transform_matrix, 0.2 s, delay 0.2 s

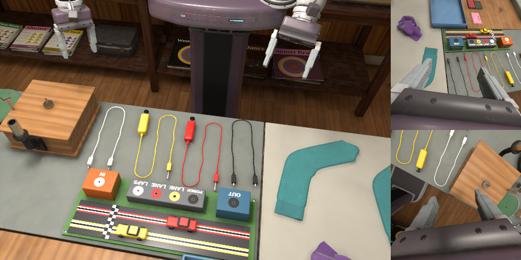R 306 -382 290, 21 0 -98, 65 -75 14, 75. L 348 214 331, 70 -23 -67, -29 -96 3, 94. Base. Camera 1037 83 891, -62 -10 -78, -15 99 0
right matrix: 0.734 0.645 0.212 0.306 0.660 -0.751 -0.002 -0.382 0.158 0.141 -0.977 0.290; gripper: 0.075
left matrix: 0.651 -0.285 0.704 0.348 -0.172 -0.958 -0.229 0.214 0.740 0.028 -0.673 0.331; gripper: 0.094
base: 0.000 0.000 0.000

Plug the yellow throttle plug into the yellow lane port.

right matrix: 0.249 0.939 0.237 0.337 0.968 -0.237 -0.077 -0.322 -0.016 0.249 -0.968 0.252; gripper: 0.065
left matrix: 0.650 -0.286 0.704 0.348 -0.172 -0.958 -0.230 0.213 0.740 0.028 -0.672 0.331
